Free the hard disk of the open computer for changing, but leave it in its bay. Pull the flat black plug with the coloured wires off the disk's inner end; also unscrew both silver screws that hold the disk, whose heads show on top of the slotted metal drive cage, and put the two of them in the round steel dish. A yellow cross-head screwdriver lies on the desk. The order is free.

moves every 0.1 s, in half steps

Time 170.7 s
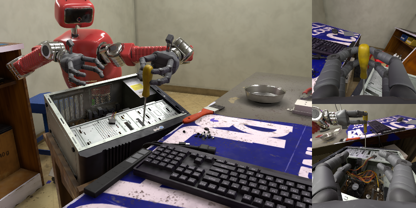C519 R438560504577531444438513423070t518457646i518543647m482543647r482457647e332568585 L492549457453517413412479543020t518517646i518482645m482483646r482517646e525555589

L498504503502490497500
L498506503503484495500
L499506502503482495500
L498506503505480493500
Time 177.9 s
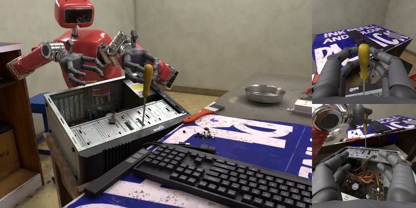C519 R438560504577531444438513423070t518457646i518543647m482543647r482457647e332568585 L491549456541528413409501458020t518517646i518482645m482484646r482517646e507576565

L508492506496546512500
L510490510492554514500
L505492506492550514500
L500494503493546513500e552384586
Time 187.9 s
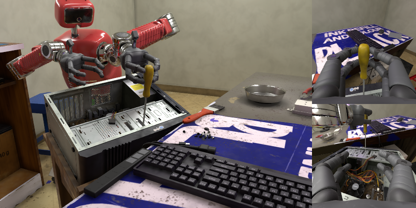C519 R438559504577531444438513423070t518457646i518543647m482543647r482457647e332568585 L492549457542527413410502457020t518518646i518482645m482484646r482517646e509523578

L503494500502502501500
L504492501499516504500
L507490505496530509500
L508492506495538511500
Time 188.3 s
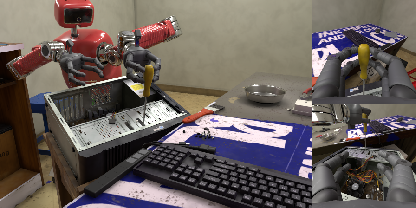C519 R438560504577531444438513423070t518457646i518543647m482543647r482457647e332568585 L492549456535529411407500464020t518517646i518482645m482484646r482517646e514527582

L505492503493538510500e553586533
L505494503494534508500e543588526
L505496503495528507500e528576515
L500496503497522505500
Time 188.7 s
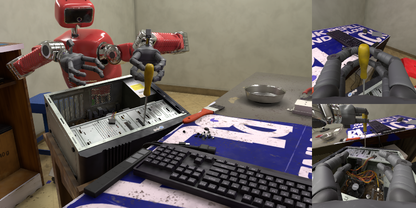C519 R438559504577531444438513423070t518457646i518543647m482543647r482457647e332567585 L493548457507526404401492490020t518517646i518482645m482484646r482517646e523544587

L500498500498520506500e511524513
L503498500498520506500
L503496502498520506500
L503498502497518505500
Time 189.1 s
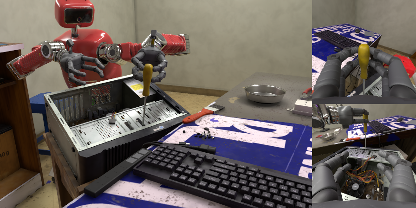C519 R438559504577531444438513423070t518457646i518543647m482543647r482457647e332567585 L492548457492525403401488505020t518517646i518482645m482484646r482517646e524544590

L503498502497518505500e501476516
L504498501498520506500e499478512
L506494502498520506500e501494506
L509496501497518505500
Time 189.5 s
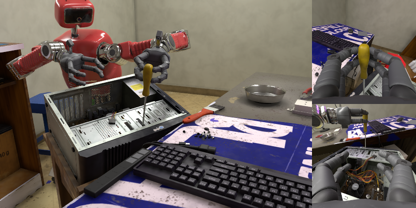C519 R438559504577531444438513423070t518457646i518543647m482543647r482457647e332568585 L493548457478523405403484519020t518517646i518482645m482484646r482517646e524540593

L506498502497520505500
L503500500498524506500
L501498498497526508500
L501498498495526507500
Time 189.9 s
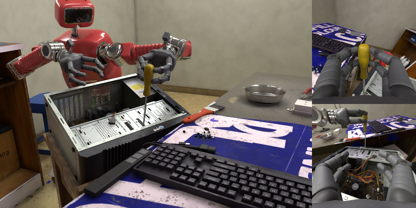C519 R438560504577531444438513423070t518457646i518543647m482543647r482457647e332568585 L493548456463519409408480534020t518517646i518482645m482484646r482517646e525552590

L500498500497522505500
L500498500
L502498501
hold
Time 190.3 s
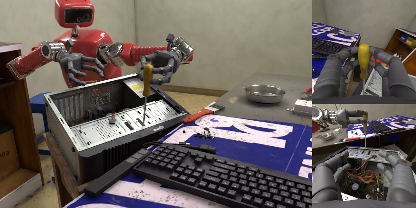C519 R438560504577531444438513423070t518457646i518543647m482543647r482457647e332568585 L493549456454517413412479543020t518517646i518482645m482484646r482517646e525556588

hold
hold
hold
L499496502
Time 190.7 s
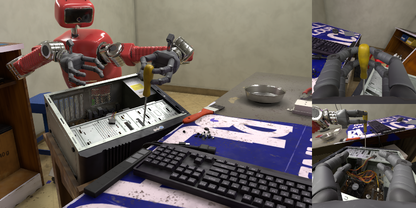C519 R438560504577531444438513423070t518457646i518543647m482543647r482457647e332568585 L493549456454517413412479543020t518517646i518482645m482484646r482517646e525555588

L499498502
L499502502
L499504502
L499504504501496498500
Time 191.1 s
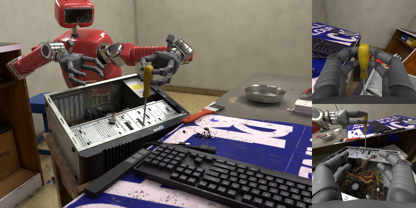C519 R438559504577531444438513423070t518457646i518543647m482543647r482457647e332568585 L493549456454517413412479543020t518517646i518482645m482484646r482517646e525555588

L497506505502490497500
L498506503502486497500
L498506503503484495500
L499506502503484495500
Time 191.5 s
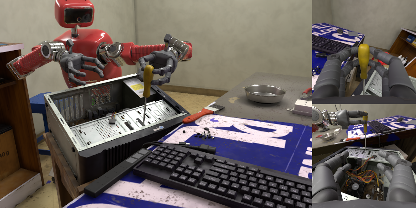C519 R438560504577531444438513423070t518457646i518543647m482543647r482457647e332568585 L493549457462518409408481534020t518517646i518482645m482484646r482517646e525552590

L498506503503484495500
L499506502503482495500
L498504503505482493500e490434510
L490506503505484493500e488442506
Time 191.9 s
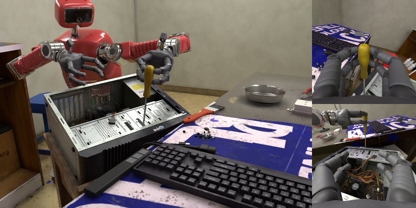C519 R438559504577531444438513423070t518457646i518543647m482543647r482457647e332568585 L493549457474521406404483522020t518517645i518482645m482484646r482517646e525542593

L492506501503484495500e489456502
L493508503503482495500e495486497
L494508501505474493500e502528487
L496508499506468492500e502546477
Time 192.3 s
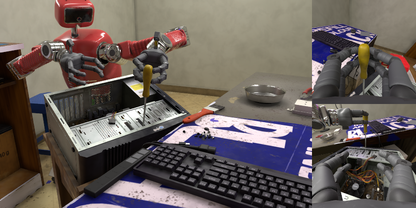C519 R438559504577531444438513423070t518457646i518543647m482543647r482457647e332568585 L492549457488523404401487509020t518518646i518482645m482484646r482517646e523538592

L496506499506464492500e495536469
L499506502506464492500e485500470
L499506502506462492500
L496506502505460489500
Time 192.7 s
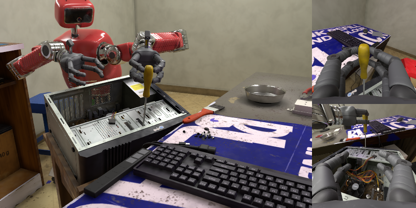C519 R438559504577531444438513423070t518457646i518543647m482543647r482457647e332568585 L492549457514527405402494484020t518517646i518482645m482484646r482517646e521539586

L494506501505458489500
L493504500504464491500
L496502499505472493500
L500500500503482495500
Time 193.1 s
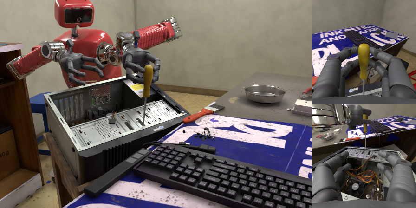C519 R438559504577531444438513423070t518457646i518543647m482543647r482457647e332568585 L492549456539528412408501460020t518518646i518482645m482484646r482517646e511526579

L502494501
L504492501500508503500
L508490503496528509500
L508492506493542513500
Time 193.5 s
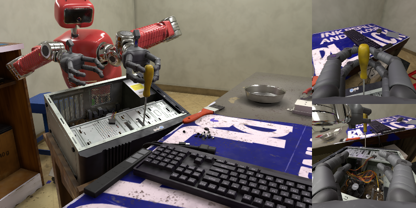C519 R438559504577531444438513423070t518457646i518543647m482543647r482457647e332568585 L492548456534528410406500465020t518517646i518482645m482484646r482517646e513528581

L507494507493546513500e566626538
L505494503495542511500e547652517
L504496501495536511500
L500496500494532508500e497650483
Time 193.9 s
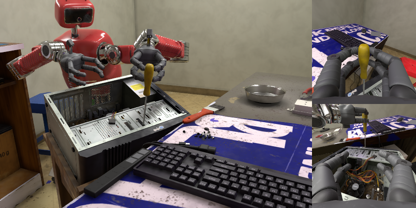C519 R438560504577531444438513423070t518457646i518543647m482543647r482457647e332568585 L493548457504527404401490493020t518517646i518482645m482484646r482517646e523557585

L500498500495532507500
L506498502495530507500
L507498500494530508500
L507500500494532508500e492536494
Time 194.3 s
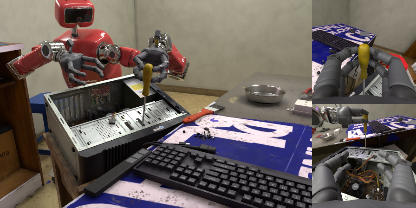C519 R438560504577531444438513423070t518457646i518543647m482543647r482457647e332567585 L492548456481523405402485516020t518517646i518482645m482484646r482517646e521573583

L510498500496538509500e483540483
L508500499495544511500e475536470
L504498498494534508500
L502498501495516504500
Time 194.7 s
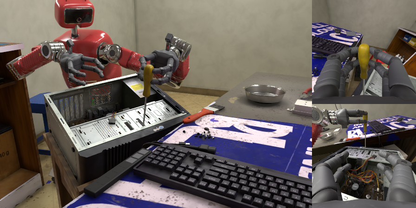C519 R438560504576531444438513423070t518457646i518543647m482543647r482457647e332568585 L493549456455517412411479541020t518517646i518482645m482484646r482517646e518579579

hold
L499500502
hold
hold
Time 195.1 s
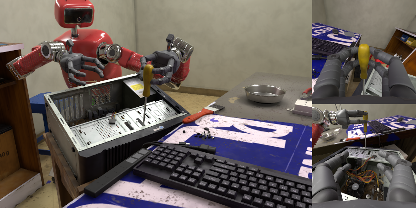C519 R438560504577531444438513423070t518457646i518543647m482543647r482457647e332568585 L493549456454517413412479543020t518517646i518482645m482484646r482517646e517580579

hold
L500498503
L499500504
L499504504
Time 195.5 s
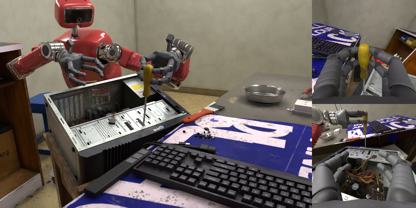C519 R438559504577531444438513423070t518457646i518543647m482543647r482457647e332568585 L493549456454517413412479543020t518517646i518482645m482484646r482517646e517580579

L499504504501496498500
L498506503502488497500
L496506502506474492500
L493506503508462489500
